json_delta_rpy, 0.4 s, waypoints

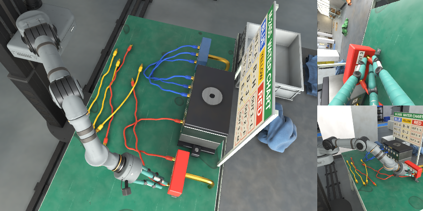R 741 -459 105, 81 -1 -59, -31 -86 -41, 21. Base. Camera 717 -647 1081, -6 48 -88, 97 23 6

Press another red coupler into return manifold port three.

{"arm": {"position": {"x": 17.1, "y": 0.8, "z": 6.3}, "rotation": {"roll": -0.3, "pitch": -0.8, "yaw": 0.0}, "grip": 0.08}}
